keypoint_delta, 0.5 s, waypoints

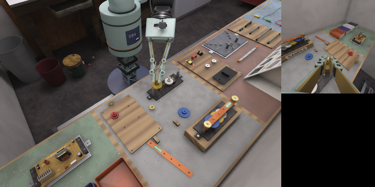R 50 512 479, -10 69 -72, -98 4 17, 10. Camera 648, -3 79 61, 100 4 0

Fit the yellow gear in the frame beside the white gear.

R556523558470491496490489496
